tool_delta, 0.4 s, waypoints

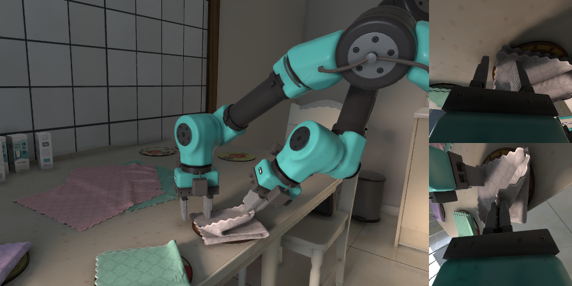R 91 271 664, -55 77 33, 83 45 32, 4. L -33 313 705, 0 100 0, 97 0 25, 42. Camera 340, 1 20 98, 100 -3 0

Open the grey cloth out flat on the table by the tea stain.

R500500500500500500497 L500500504
